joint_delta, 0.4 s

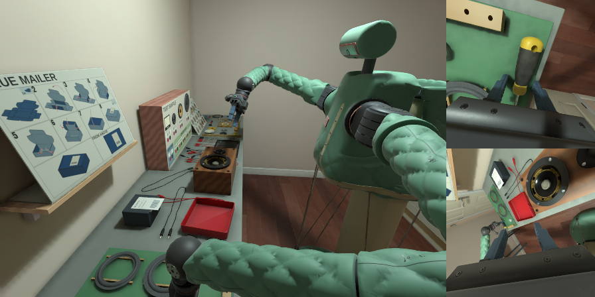R joints 110 55 -101 135 -88 45 -77, 589 -49 1156, 23 62 -75, -26 -70 -66, 56. L joints 98 82 -121 104 -95 67 -154, 623 628 822, 0 0 -100, -4 100 0, 52. Torso joints 691. Base. Camera 495 952 1443, 13 -91 -40, -99 -14 1

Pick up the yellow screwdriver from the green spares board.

R500501500500500500500500 L505499493499502498499460
